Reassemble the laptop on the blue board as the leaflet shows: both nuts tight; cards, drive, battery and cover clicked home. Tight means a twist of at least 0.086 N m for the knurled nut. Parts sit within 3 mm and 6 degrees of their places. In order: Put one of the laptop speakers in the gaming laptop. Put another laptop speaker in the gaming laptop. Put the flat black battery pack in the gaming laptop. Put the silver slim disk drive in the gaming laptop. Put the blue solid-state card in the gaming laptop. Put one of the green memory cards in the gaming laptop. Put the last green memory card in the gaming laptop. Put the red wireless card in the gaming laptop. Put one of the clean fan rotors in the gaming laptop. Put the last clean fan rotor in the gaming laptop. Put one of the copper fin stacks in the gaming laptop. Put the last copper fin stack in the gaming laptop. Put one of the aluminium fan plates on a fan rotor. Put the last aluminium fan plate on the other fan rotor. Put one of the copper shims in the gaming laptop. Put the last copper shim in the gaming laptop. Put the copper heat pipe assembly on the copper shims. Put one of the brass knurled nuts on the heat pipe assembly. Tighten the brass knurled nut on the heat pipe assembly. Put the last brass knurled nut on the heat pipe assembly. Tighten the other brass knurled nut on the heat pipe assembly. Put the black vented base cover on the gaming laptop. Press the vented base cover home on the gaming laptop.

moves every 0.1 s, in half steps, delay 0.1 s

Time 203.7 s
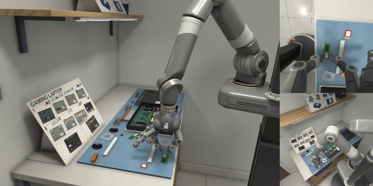C519 R533632460500600500403500523014t500480676i530624657m500517678r470624657e571474483

R498504501
hold
hold
hold
hold
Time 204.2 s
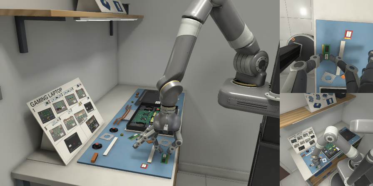C519 R533632460500600500403500523014t500480676i530625657m500517678r470625657e570475483

R500502500
R500506500
R499508498
R499508498
R500514500
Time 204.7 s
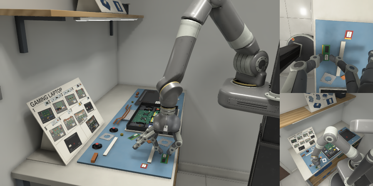C519 R533634459500600500403500523014t500480676i530625657m500517678r470625657e569476482

R500520500
R500522500
R500522500
hold
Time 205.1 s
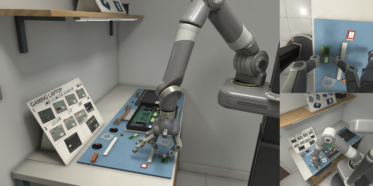C519 R533639459500600500403500523014t500480676i530625657m500517678r470625657e567479481

R500504500500500500500
hold
hold
Rt500504500m500495500
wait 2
Rt500505500m500494500
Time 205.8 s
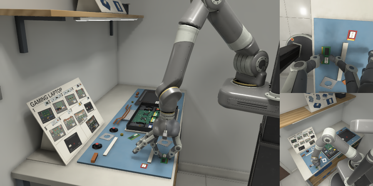C519 R533639459500600500403500523012t500481676i530625657m500516679r470625657e567479481

R502504499t500505500m500494499
Rt500505500m500493499
Rt500505500m500493499
Rt500502499i500499501m500494498r500499501
